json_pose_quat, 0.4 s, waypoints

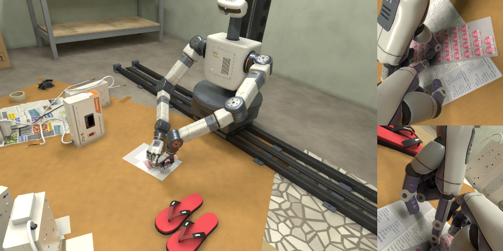R 635 7 14, 28 17 -94, 82 48 33, 27, tips 17 17 106, 16 76 108, 7 43 74, -10 40 66, -21 39 60. L 607 97 26, -10 39 -92, -23 89 40, 0, tips 33 -78 95, 25 -144 96, 5 -40 64, -10 -38 59, -22 -38 55. Base. Camera 1329 776 962, -65 -53 -55, -67 74 7
{"right": {"position": [0.635, 0.007, 0.014], "rotation": [0.082, 0.491, 0.855, 0.145], "gripper": 0.027, "thumb": [0.017, 0.017, 0.106], "index": [0.016, 0.076, 0.108], "middle": [0.007, 0.043, 0.074], "ring": [-0.010, 0.040, 0.066], "little": [-0.021, 0.039, 0.060]}, "left": {"position": [0.607, 0.097, 0.026], "rotation": [0.026, 0.126, -0.971, -0.202], "gripper": 0.000, "thumb": [0.033, -0.078, 0.095], "index": [0.025, -0.144, 0.096], "middle": [0.005, -0.040, 0.064], "ring": [-0.010, -0.038, 0.059], "little": [-0.022, -0.038, 0.055]}, "base": [0.000, 0.000, 0.000]}

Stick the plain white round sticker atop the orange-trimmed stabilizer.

{"right": {"thumb": [0.016, 0.018, 0.107], "ring": [-0.010, 0.040, 0.065], "little": [-0.021, 0.039, 0.059]}, "left": {"position": [0.606, 0.100, 0.021], "rotation": [0.027, 0.130, -0.967, -0.218], "gripper": 0.002, "thumb": [0.033, -0.078, 0.094], "index": [0.031, -0.152, 0.084], "middle": [0.005, -0.039, 0.065]}}
